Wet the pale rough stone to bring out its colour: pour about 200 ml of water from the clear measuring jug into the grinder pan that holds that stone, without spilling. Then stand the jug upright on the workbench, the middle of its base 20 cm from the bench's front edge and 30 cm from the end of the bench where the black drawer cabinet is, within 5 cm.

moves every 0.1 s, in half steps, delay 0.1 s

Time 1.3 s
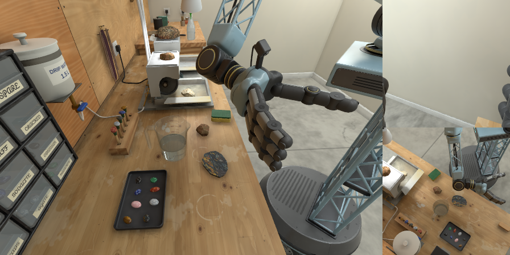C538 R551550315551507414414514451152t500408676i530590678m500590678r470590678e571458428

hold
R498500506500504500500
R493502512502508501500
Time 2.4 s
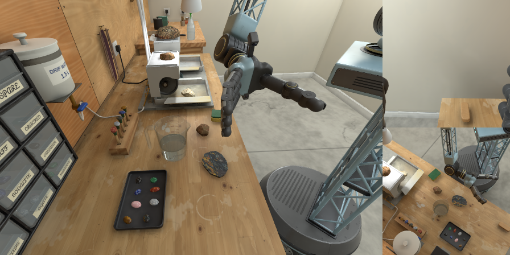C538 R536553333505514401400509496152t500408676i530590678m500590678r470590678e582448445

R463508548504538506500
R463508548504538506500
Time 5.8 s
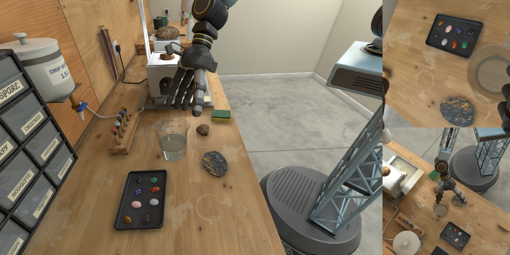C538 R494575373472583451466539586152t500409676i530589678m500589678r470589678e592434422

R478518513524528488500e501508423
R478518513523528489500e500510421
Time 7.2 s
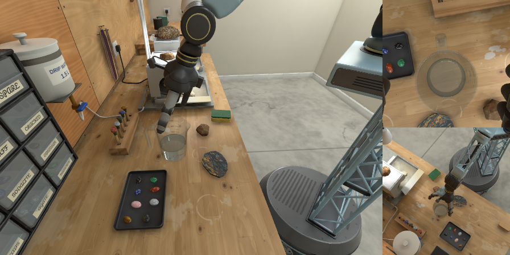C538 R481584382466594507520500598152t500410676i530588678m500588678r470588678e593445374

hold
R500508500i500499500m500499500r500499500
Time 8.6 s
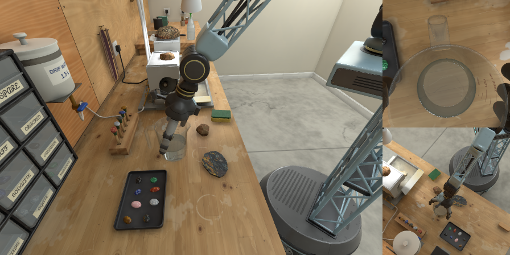C538 R479610382466594507520500598141t500417677i530581679m500581678r470581678e581460373

Rt500503499i500496499m500495500r500495500
Rt500503500i500496500m500495500r500495500
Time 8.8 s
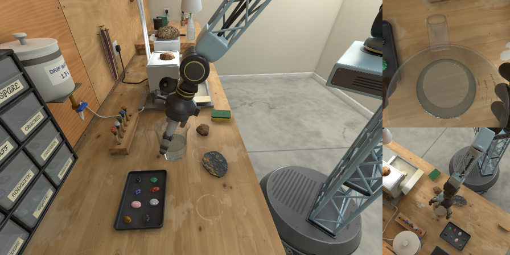C538 R479610382466594507520500598132t500421676i530576678m500577678r470577678e581460373

Ri500496500m500496500r500496500
Rt500502500
Rt500503500
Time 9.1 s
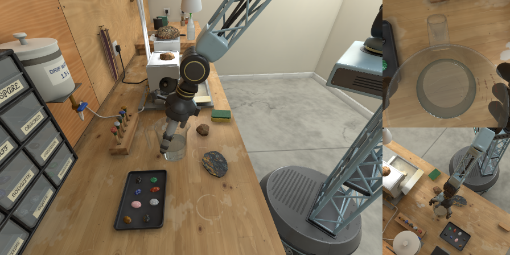C538 R479610382466594507520500598129t500421676i530574678m500574678r470574678e581460373

Rt500502500i500499500
Rt500508502i500496501m500495501r500495501
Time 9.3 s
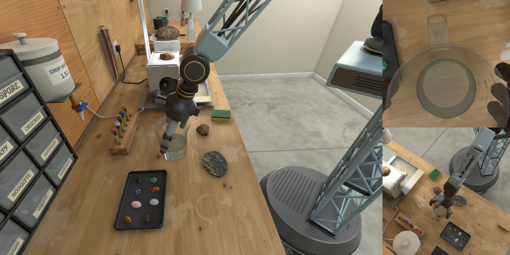C538 R479610382466594507520500598126t500423676i530573678m500573678r470573678e581460373

Rt500501500i500498500m500497500r500497500
Rt500504500i500496500m500496500r500496500
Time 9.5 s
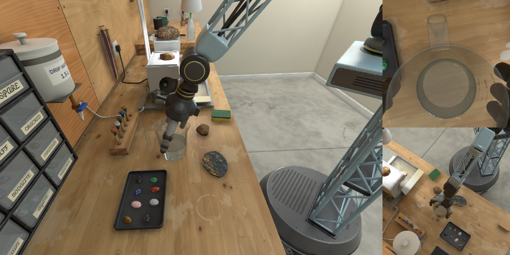C538 R479610382466594507520500598120t500426677i530571679m500570679r470570679e581460373

Rt500502499m500497500r500497500
Rt500503499i500497500m500496500r500496500
Rt500503500i500496500m500496500r500496500
Rt500503500m500496500r500496500
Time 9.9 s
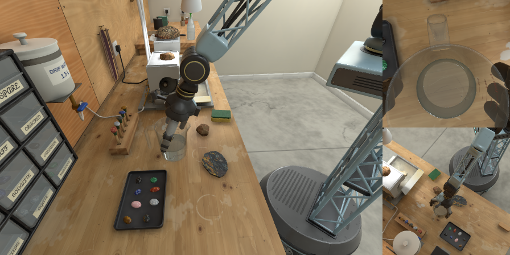C538 R479610382466594507520500598115t500429676i530568678m500567678r470567678e581460373

Rt500503500i500496500m500501500r500496500
Rt500504500i500496500r500496500
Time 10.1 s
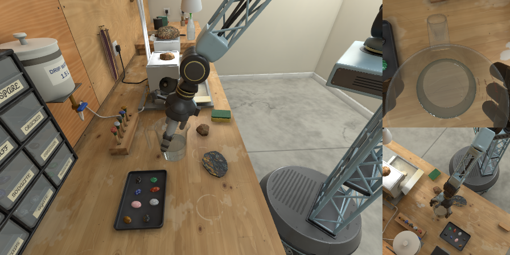C538 R479610382466594507520500598113t500430676i530566678m500566678r470565678e581460373

Ri500496500r500496500
Rt500504500i500496500r500496500
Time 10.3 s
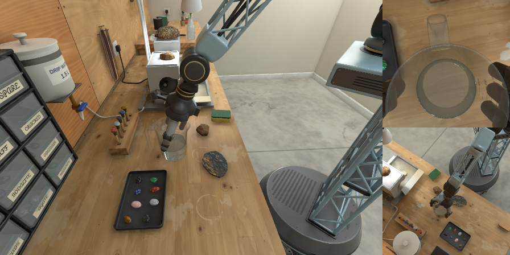C538 R479610382466594507520500598112t500432676i530563678m500568678r470563678e581460373

Ri500496500r500501500
Rt500499500i500496500
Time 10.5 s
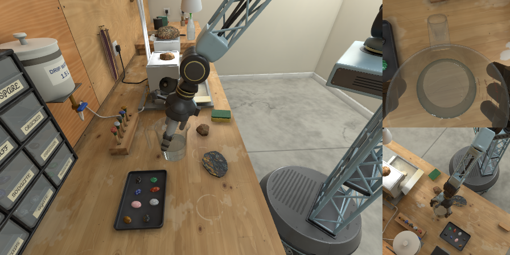C538 R479610382466594507520500598111t500433676i530562678m500568678r470563678e581460373

Ri500496500
Ri500496500
